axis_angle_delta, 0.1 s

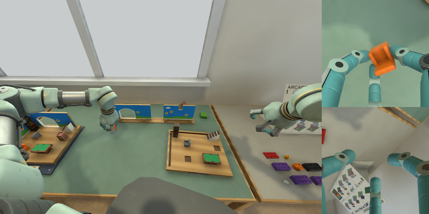R 580 -279 229, 59 -5 -80, 78 28 56, 49, tips 0 -41 146, 25 15 147, -24 14 147. L 434 429 79, 2 21 -98, 99 -15 -1, 27, tips 0 32 148, 13 -9 150, -14 -9 150. Base. Camera 107 27 590, 74 24 -63, 31 -95 0

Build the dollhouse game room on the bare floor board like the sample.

right position: 0.0 0.0 0.0; gripper: 4.9; thumb: 0.0 0.0 0.0; index: 0.0 0.0 0.0; middle: 0.0 0.0 0.0
left position: -0.1 -8.0 0.1; rotation: 0.00 0.00 1.00 20.5; gripper: 1.2; thumb: 0.0 -1.0 -0.3; index: -0.2 0.5 -0.2; middle: 0.2 0.6 -0.2
base: 0.0 0.0 0.0
